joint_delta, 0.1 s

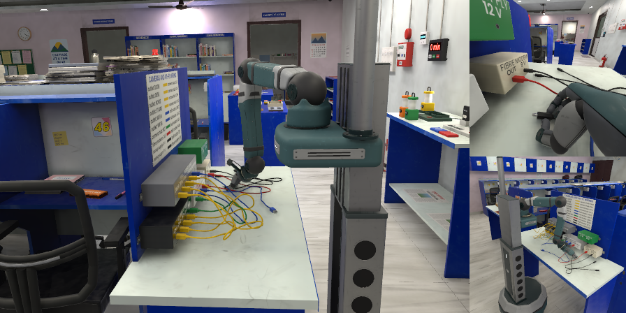R joints 59 75 114 -60 54, 348 -412 -3, 63 -10 -77, -16 -99 0, 6, tips 18 33 106, 18 62 107, 6 44 72. Torso joints 768. Base. Camera 189 1177 546, 8 -97 -24, -100 -7 -3

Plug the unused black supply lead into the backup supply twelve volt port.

R500502498501499503t499498501i499502501m499500503 B500500500
